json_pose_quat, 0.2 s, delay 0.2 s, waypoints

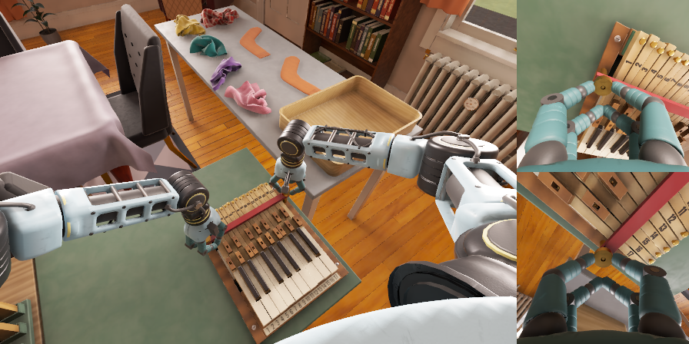R 490 -298 84, 6 -4 -100, 62 78 0, 19, tips 19 -17 130, 19 18 130, -19 4 126, -19 -6 127. L 418 -26 84, -7 -4 -100, 52 -86 0, 18, tips 18 17 130, 19 -17 130, -19 -4 126, -19 6 126. Base. Camera 123 -33 729, 56 -25 -79, -41 -91 0
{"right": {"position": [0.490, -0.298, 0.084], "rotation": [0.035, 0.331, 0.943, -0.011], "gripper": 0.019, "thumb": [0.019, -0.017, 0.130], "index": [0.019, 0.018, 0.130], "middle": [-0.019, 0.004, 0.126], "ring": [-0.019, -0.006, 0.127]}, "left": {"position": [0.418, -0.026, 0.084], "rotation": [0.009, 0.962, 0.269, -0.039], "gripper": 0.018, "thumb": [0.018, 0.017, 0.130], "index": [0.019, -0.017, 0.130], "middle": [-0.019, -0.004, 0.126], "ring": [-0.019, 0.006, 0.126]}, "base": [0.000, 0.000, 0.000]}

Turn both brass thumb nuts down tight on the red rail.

{"right": {"position": [0.487, -0.301, 0.085], "rotation": [0.032, 0.474, 0.880, -0.016], "gripper": 0.004, "thumb": [0.019, 0.005, 0.119], "index": [0.019, -0.016, 0.111], "middle": [-0.019, -0.018, 0.112], "ring": [-0.019, 0.016, 0.113]}, "left": {"position": [0.416, -0.021, 0.085], "rotation": [0.005, 0.992, 0.119, -0.038], "gripper": 0.004, "thumb": [0.018, -0.007, 0.118], "index": [0.019, 0.020, 0.108], "middle": [-0.019, 0.019, 0.110], "ring": [-0.019, -0.018, 0.110]}}
